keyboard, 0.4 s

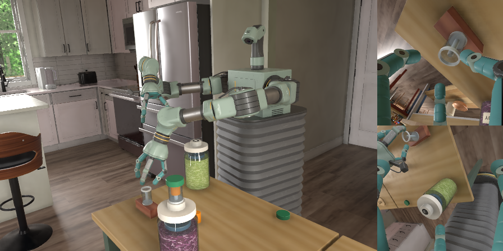R -173 288 1290, 6 89 -45, 32 41 85, 142, tips 0 -80 147, 69 40 147, -69 40 147. L -183 467 1023, -41 90 -17, 83 44 34, 62, tips 0 39 147, 34 -19 147, -33 -19 147. Base. Camera 597, -1 26 97, 100 5 0

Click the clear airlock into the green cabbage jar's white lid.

L> d2 f29 s4
